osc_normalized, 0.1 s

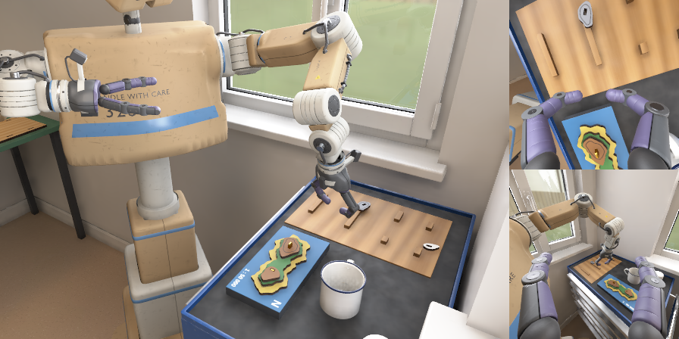R 280 -7 393, 12 99 -7, 99 -12 -8, 126, tips 0 -74 146, 0 74 147. L 376 386 86, -17 27 -95, 95 32 -8, 32, tips 0 25 130, 0 -24 131. Base. Camera 1065 -91 649, -82 31 -49, 36 93 0

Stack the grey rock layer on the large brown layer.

[0.000, 0.000, 0.000, 0.000, 0.000, 0.000, -1.00, 0.000, 0.000, 0.000, 0.000, 0.000, 0.000, -0.070, 0.143, -0.011, 0.062, 0.008, 0.065, 0.47, 0.000, 0.000, 0.000, 0.000, 0.000, 0.000, 0.000, 0.000, 0.000]
